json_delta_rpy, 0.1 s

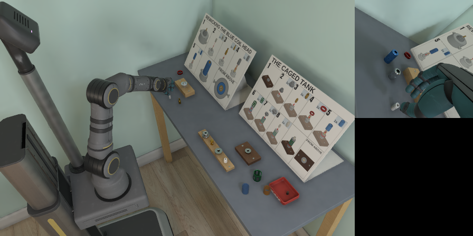R 423 375 864, 15 14 -98, 70 68 20, 16, tips 12 25 104, 20 53 105, 5 54 105. Base. Camera 192 -771 1852, 15 69 -71, 94 -32 -10

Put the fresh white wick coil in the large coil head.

{"arm": {"position": {"x": -0.3, "y": -0.7, "z": -7.3}, "grip": 0.19, "middle": {"middle_x": 0.0, "middle_y": -1.5, "middle_z": 0.0}}}
